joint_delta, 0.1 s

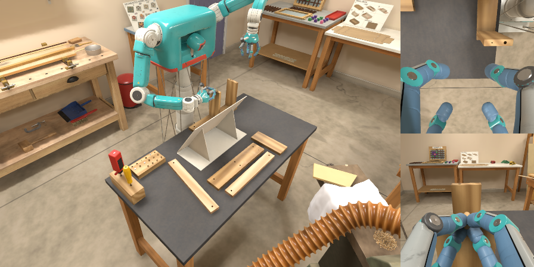R joints 5 27 -31 101 -64 56 -134, 324 -49 227, 1 100 0, 70 0 -72, 2, tips 0 -9 122, 8 0 122, 0 7 122, -8 0 122. L joints 115 55 -100 108 -63 73 -69, 412 154 425, -1 -1 -100, -72 -70 2, 56, tips 0 35 123, 34 0 123, 0 -34 123, -34 0 123. Torso joints 595. Base. Camera 1195 -1084 1033, -52 55 -65, 72 69 1

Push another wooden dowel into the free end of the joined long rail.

R498514509517506502512498t500511493i482500488m500483489r518500488 L500500500500500500500499t500500500i500500500m500500500r500500500 B500500500
